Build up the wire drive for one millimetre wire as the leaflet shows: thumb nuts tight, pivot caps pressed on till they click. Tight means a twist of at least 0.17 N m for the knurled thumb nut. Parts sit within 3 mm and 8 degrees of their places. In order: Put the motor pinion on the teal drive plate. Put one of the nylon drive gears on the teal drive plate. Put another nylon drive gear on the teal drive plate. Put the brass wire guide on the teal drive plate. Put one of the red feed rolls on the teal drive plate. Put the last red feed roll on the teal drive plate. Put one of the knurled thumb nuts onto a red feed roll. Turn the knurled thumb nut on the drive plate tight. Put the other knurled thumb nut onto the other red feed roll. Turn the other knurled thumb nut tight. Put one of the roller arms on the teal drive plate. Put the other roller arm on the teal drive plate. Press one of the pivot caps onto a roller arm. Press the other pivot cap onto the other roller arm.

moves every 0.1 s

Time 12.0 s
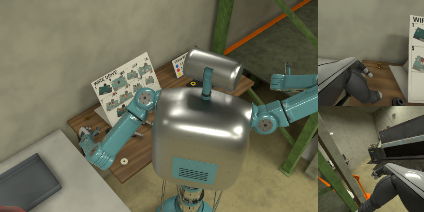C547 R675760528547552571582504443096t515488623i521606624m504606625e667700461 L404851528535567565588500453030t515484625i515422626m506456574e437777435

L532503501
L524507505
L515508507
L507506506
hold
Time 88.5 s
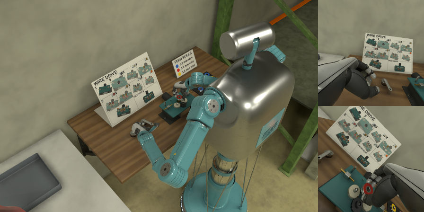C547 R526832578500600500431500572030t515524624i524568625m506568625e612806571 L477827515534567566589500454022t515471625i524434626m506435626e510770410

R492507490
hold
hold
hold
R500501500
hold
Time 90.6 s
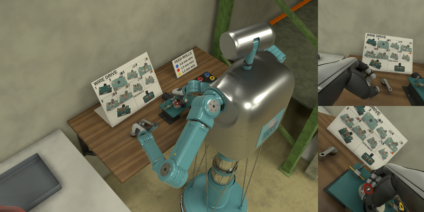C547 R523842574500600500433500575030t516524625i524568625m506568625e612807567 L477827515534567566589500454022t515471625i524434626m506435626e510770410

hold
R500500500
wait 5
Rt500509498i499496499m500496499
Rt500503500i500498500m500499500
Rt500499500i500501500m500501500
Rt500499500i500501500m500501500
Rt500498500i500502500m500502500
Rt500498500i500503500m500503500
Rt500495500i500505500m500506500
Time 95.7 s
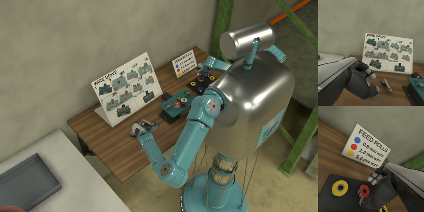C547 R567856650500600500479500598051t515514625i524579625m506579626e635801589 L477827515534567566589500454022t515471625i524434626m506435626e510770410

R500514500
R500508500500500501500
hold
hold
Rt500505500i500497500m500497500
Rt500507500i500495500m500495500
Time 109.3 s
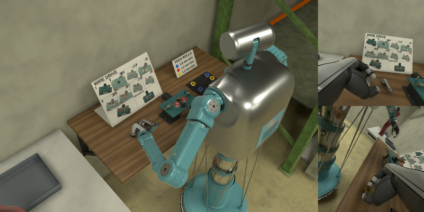C547 R582861592500600500415500447012t515527625i516563626m506543574e665783601 L477827515534567566589500454022t515471625i524434626m506435626e510770410

Rt501505499i501493498m500500499
Rt501510497i501490497m500500497
Rt501512497i502489497
Rt501512497i502488496m500500497
Rm500500497
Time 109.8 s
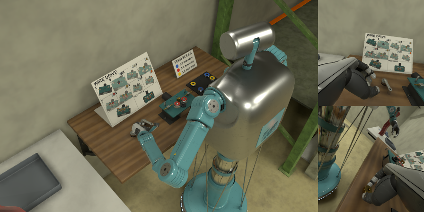C547 R582861592500600500415500447010t515528624i516562626m506543571e665783601 L477827515534567566589500454022t515471625i524434626m506435626e510770410

Rm500500497
Rm500500497
hold
R500497500m500500497
R500488500
R499476500501499500500
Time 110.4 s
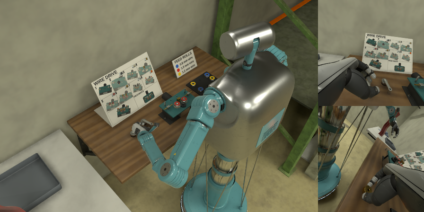C547 R582859592500600500415500447010t515527624i516561626m506544567e666782601 L477827515534567566589500454022t515471625i524434626m506435626e510770410

R496464499501494500500m500500497
R491458498500488500500
R486458497499484500500
R483462495499483500500i501489497m500501498
R478468493500482500500
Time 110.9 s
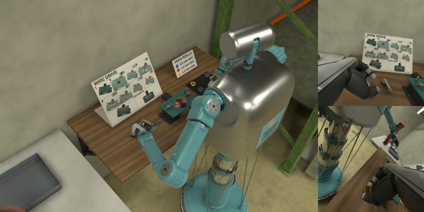C547 R577839590500600500428500430011t515527624i516561626m506544563e662777607 L477827515534567566589500454022t515471625i524434626m506435626e510770410

R474475493500482499500
R471483492500483499500
R469489491500483500500
R468493491500483500500
R468496491500482500500
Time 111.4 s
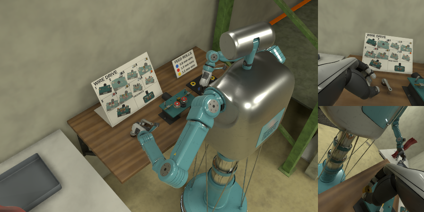C547 R562830586500600500454500411011t515527624i515562626m506545562e641781611 L477827515534567566589500454022t515471625i524434626m506435626e510770410

R468498491500482500500
R467499491500483500500
R466499490500483500500
R465500490500483500500
R463500490500483500500
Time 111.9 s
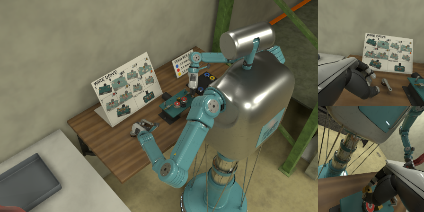C547 R545830580500600500484500401011t515527624i515562626m506545562e615782608 L477827515534567566589500454022t515471625i524434626m506435626e510770410

R462500490501483500500
R461502489501484500500
R462504489500486500500
R470507491500491500500
R480509494501495501500
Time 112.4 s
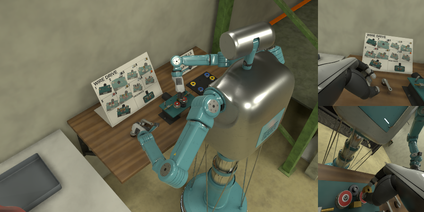C547 R526832574501600500510500401011t515527624i515562626m506545562e589776597 L477827515534567566589500454022t515471625i524434626m506435626e510770410

R491507498
hold
hold
hold
hold
hold
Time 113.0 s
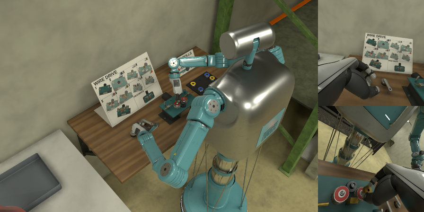C547 R524833574500600501512501401011t515527624i515562626m506545562e586776594 L477827515534567566589500454022t515471625i524434626m506435626e510770410

R499501500
R499502499499500500500
R500504499
R500504500
R500504500
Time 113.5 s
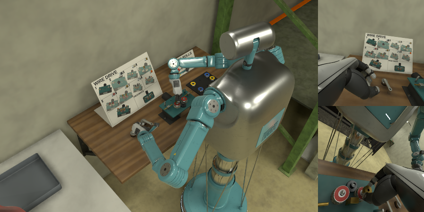C547 R524835574500600500512500401011t515527624i515562626m506545562e586776594 L477827515534567566589500454022t515471625i524434626m506435626e510770410

R500504500
R500505500
R500505500
R500504500
R500503500
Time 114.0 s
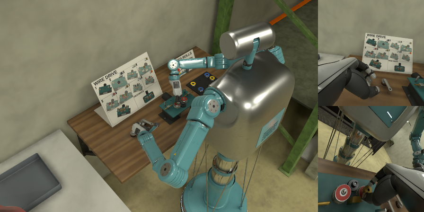C547 R524837574500600500512500401011t515528624i515562626m506545562e585777593 L477827515534567566589500454022t515471625i524434626m506435626e510770410

hold
hold
R500500500
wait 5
R499500500500509499500t500506498i501493498
R499500500500519499500t500501500i500499500
R499501500501535500500t501500500i500501500
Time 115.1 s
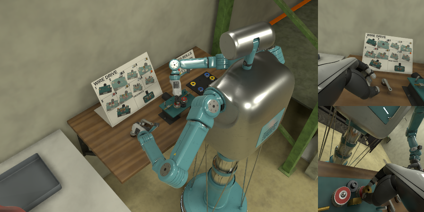C547 R523837574501600500499500400012t515527624i515562626m506545562e589779594 L477827515534567566589500454022t515471625i524434626m506435626e510770410

R499501501501549500500t500501500i499500500
R500501501500556500500i500499500
R500500501500558501500t501501500
R500500501500558501500t501501500
R499500501500558501500i500497499
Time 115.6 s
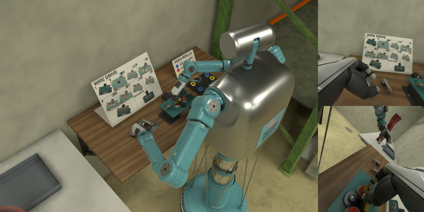C547 R523837574502600501418502443013t515526625i515564627m506545562e611790599 L477827515534567566589500454022t515471625i524434626m506435626e510770410

R499500501500557501500
R499500501501557501500t501502500i500497499
R500500501501558501500
R500500501501559500500i500497499
R500500501501559500500t501503499
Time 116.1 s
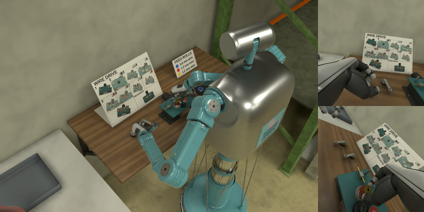C547 R523837575501600499405501532013t515526625i515563626m506545562e615803581 L477827515534567566589500454022t515471625i524434626m506435626e510770410

R501500501502558499500i500497499e471509451
R501500500501558499500e463496469
R501500499501554499500t502504499e459486488
R501499500502535499500t501505499i501495498m500499512
R500499500502514499500t501509498i502491497m500499510
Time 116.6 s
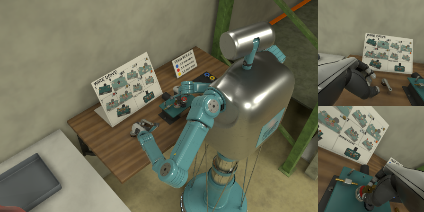C547 R523837575500600499477501597012t515526624i515562625m507544564e600802567 L477827515534567566589500454022t515471625i524434626m506435626e510770410

Rt501514497i502487496m500500505
Rt502517496i502484495m500500497
R500499500m500500497
R500498499500499500500t501508498i501492498m500499500e500499506
R501496498500498500500t500499500i501500500m500500502e501498509
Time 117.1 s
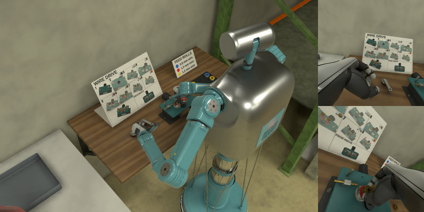C547 R523837575500600500479500598010t515527624i515562625m507543569e599802568 L477827515534567566589500454022t515471625i524434626m506435626e510770410

R501495498500484500500i501501500m500500502e509497522
R500495499499462500500t500498500i501501499m500500502e524497538
R501498500499446500500t500497500i500501499m500500501e534494548
R501500500499441500500t500496500i500502499
R501500499499440500500t500498500
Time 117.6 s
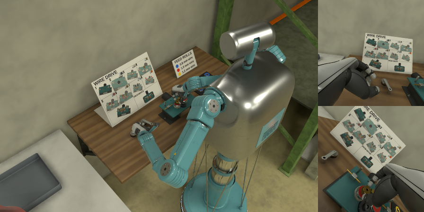C547 R523836574500600500423500563015t515524624i516565625m507543571e610799586 L477826515534567566589500454022t515471625i524434626m506435626e510769410

R500500499499440500500
R500500500499441500500t500501500
R500500501499443500500
R500499502499445500500
R500499502498448500500e483474517
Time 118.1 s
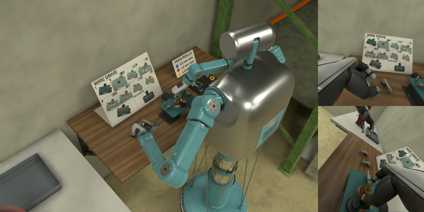C547 R524836574501600501406501465016t515524624i516567625m507543571e614784606 L477827515534567566589500454022t515471625i524434626m506435626e510770410

R499499502498450500500
R499499500499448500500i500498500
R499499500499446500500
R499501500499444500500
R499502500499443500500
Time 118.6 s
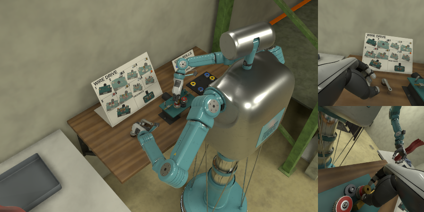C547 R524836575500600500474500403016t515524624i516567625m507543571e596776603 L477827515534567566589500454022t515471625i524434626m506435626e510770410

R500501499500457500500
R500500499500480500500
R501500500
Ri499502500m500500501
hold
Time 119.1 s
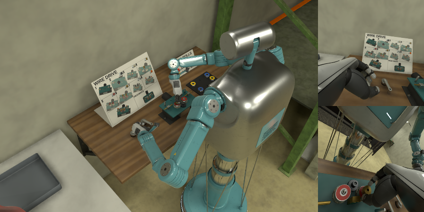C547 R524836574500600500512500401016t515524624i516566625m507543571e585772596 L477826515534567566589500454022t515471625i524434626m506435626e510770410

Rt500504500i499498500m499500503
R499501501t501505500i500496500
R499501501501502500500t500505500e500497502
R500501501501504500500t500501500i500499500
R500501501500512500500t501506498i501493498m500501499
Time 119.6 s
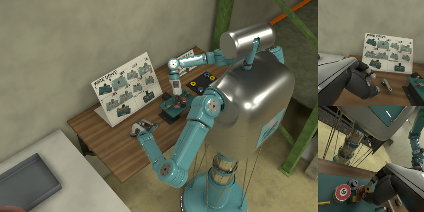C547 R523836574500600501510501401012t515528624i515566625m506543574e585772597 L477827515534567566589500454022t515471625i524434626m506435626e510770410

R500501501500532500500t501512496i502487496m501500497
R500501501501549500500t501514496i502485495
R501500501500556501500i502485496m500500497e551512525
R501500500500555501500t502512497m500500497e546512517
R501500500500553501500m500500497
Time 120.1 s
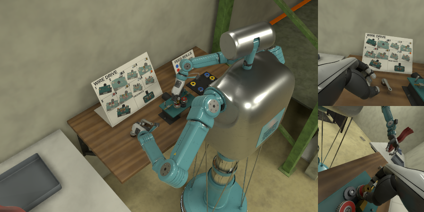C547 R523836574501600502436502423009t514531624i516565625m506543570e605778607 L477827515534567566589500454022t515471625i524434626m506435626e510769410

R500500500499551501500m500500497
R500500500499551501500m500500497e523523490
R500500500500552501500
R500500500501555501500t503513496m500500497
R500500500501558501500
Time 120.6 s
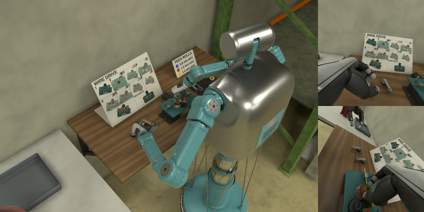C547 R523836574501600500400501495009t514530624i516564625m507543566e615790601 L477827515534567566589500454022t515471625i524434626m506435626e510770410

R500500500501560501500
R500500500501560501500m500501498
R499500500501560500500e467515451
R500500500501561500500e460505454
R500500500501550499500e463496469
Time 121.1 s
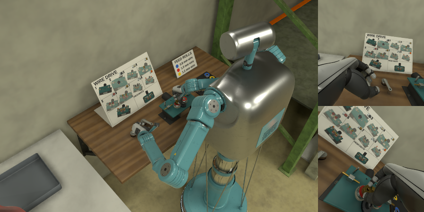C547 R523836575500600499457501590010t514529624i516563625m507544563e603800577 L477826515534567566589500454022t515471625i524434626m506435626e510770410

R500499499501527499500
Rt504515496i501488496m500501500
R500500500501501500500
hold
Rt503512497i502490497
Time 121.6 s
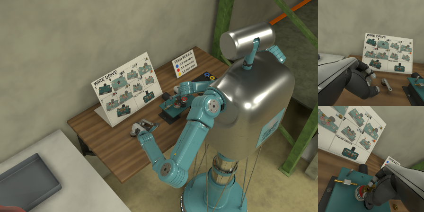C547 R523836574500600500479500598010t515529624i515563625m507545563e598799573 L477827515534567566589500454022t515471625i524434626m506435626e510770410

R500499500500499500500t501504499i501496499e499498504
R500499500500495500500t500499500i500501500e501496511
R499498500500476500500t500498500e512494529
R499498500500454499500t500498500i500501500
R501499500500443499500t500498500i500502500
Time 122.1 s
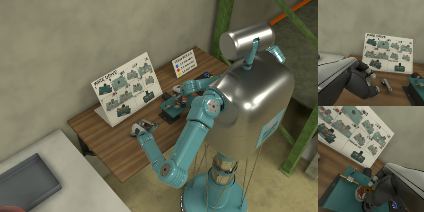C547 R523836574500600501448499586014t515527624i515565625m507545563e602797584 L477827515534567566589500454022t515471625i524434626m506435626e510770410

R501499500499440499500t500498500
R501500500499440500500
R500500500499440500500i500502500m500499502
R501500500499442500500m500499505
R500499500499445500500m500500506
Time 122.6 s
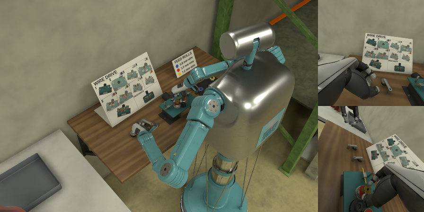C547 R524836574501600502400501496017t515525624i515568625m507544565e614785605 L477827515534567566589500454022t515471625i524434626m506435626e510770410

R500499501498449500500i500501500m500500506
R499499501498452500500m500500503
R499499502499453500500m500500502
R499499500499451500500m500500502
R499499500499449499500
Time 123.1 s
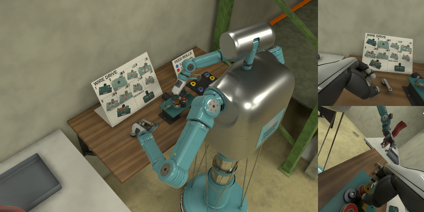C547 R524836575500600501433501426017t515525624i515569625m507544570e604774609 L477827515534567566589500454022t515471625i524434626m506435626e510770410

R499500499499446500500m499500502
R499502499500443500500m499500502
R499501499500458500500
R500500499500480499500
Rm500500501
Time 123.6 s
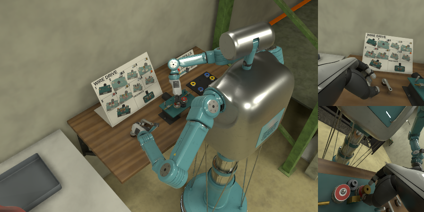C547 R523836574500600500511500401017t515525624i515569625m506544573e585770597 L477827515534567566589500454022t515471625i524434626m506435626e510770410

hold
hold
Rm500500501
Ri500499500
Rt501504500i500495500
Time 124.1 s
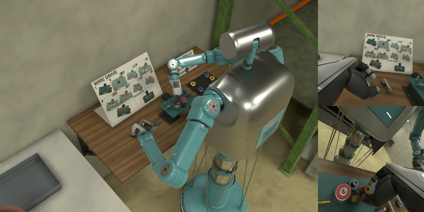C547 R523836574500600500512500401017t515525624i515569625m506544574e584770597 L477827515534567566589500454022t515471625i524434626m506435626e510770410

R500500500500501500500
R500500500500503500500i500495500
R500501500500506500500t500503500i500497500
R500501500500522500500i500496499
R500501501500542501500t501508498i501491497m500500497e541508527
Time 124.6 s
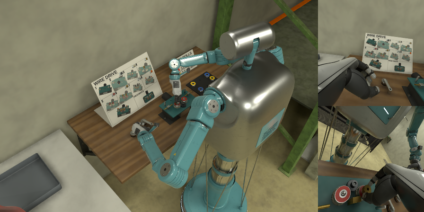C547 R523836574501600501497501400012t515528624i516565626m506544574e588772600 L477827515534567566589500454022t515471625i524434626m506435626e510770410

R501500501500552501500t502514496i502485495
R502500501500552501500t502514496m500500497
R501500500499550500500i502484495m500500497
R501500499499547501500t503513496m500500497e530509508
R501500499499545501500m500500497
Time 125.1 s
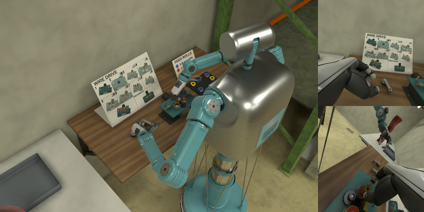C547 R523837574501600501420501440009t514530624i515564625m506544570e608775610 L477827515534567566589500454022t515471625i524434626m506435626e510770410

R501500499500546501500m500500497
R501500499500549500500
R501500499500552501500m500500497
R500500499500556501500
R500499499501559500500m500500497
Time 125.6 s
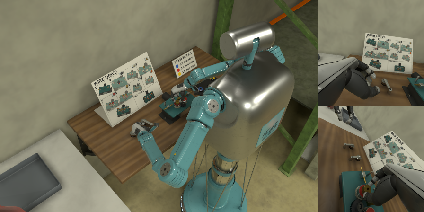C547 R523837575500600500403500524009t514530624i515564625m506544566e613789601 L477827515534567566589500454022t515471625i524434626m506435626e510770410

R500499499501560500500
R499499499501560500500
R499499499501560500500t504514496m500501498e463511450
R500499498501551500500e464501462
R500499498501529500500
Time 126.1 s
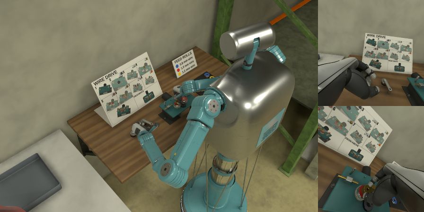C547 R524837575500600499471501596010t514529624i515563625m506545563e599798578 L477826515534567566589500454022t515471625i524434626m506435626e510770410

R499499499501510500500
hold
hold
R498499498500498499500t503513497i502488497e497496504
R498498498500493499500t501505499i501495499e498493512
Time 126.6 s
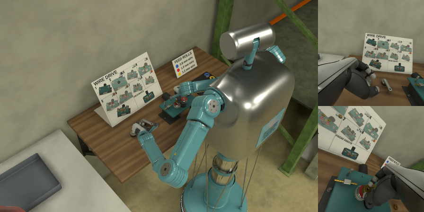C547 R524837574500600500479500598010t514529624i515563625m506545562e597797577 L477827515534567566589500454022t515471625i524434626m506435626e510770410

R498497499500474499500t500499500i500500499e510491529
R498497499500453499500t500498500i500500499
R500498500500442499500t500498500i500501500
R501500500499440499500t500498500i500502500
R501500500499440499500t500497500i500502500
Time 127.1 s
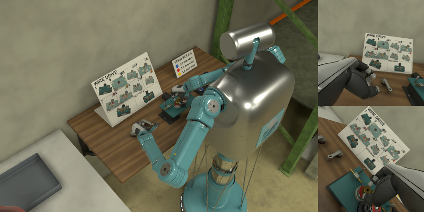C547 R523836574501600501416500555014t514527624i515566625m506545562e608791596 L477826515534567566589500454022t515471625i524434626m506435626e510770410

R500500500499440500500t500498500i500502500m500500501
R501500500498443500500i500502500m500499504
R501500501498447500500t501499500i500502500m500499506
R500499502499452500500m500500506
R499499502499455500500m500500505
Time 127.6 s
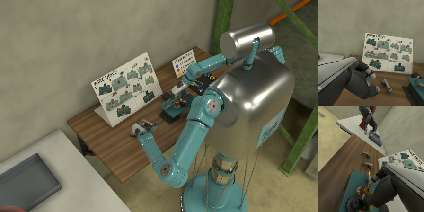C547 R524836574501600501408501460017t515525624i515569625m506544568e610775611 L477827515534567566589500454022t515471625i524434626m506435626e510770410

R499500502499456499500m500501504
R499500501499455499500m500500502
R499499500499452500500m500500502
R499500499499448500500m500500502
R499501499499444500500
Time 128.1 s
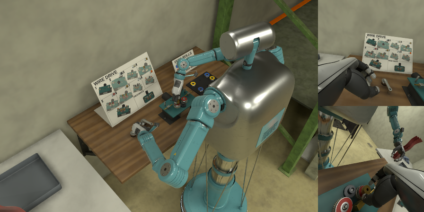C547 R523836574501600501469501405017t515525624i515569625m506544572e595771606 L477827515534567566589500454022t515471625i524434626m506435626e510770410

R499501499499452499500m500500502
R500500499500474499500
hold
R501501501501499500500
hold
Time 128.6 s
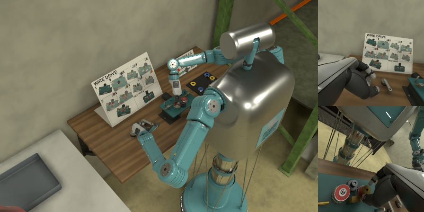C547 R523836574501600500512500401017t515525624i515569625m506544573e584769597 L477827515534567566589500454022t515471625i524434626m506435626e510770410

R500500500
hold
hold
hold
hold
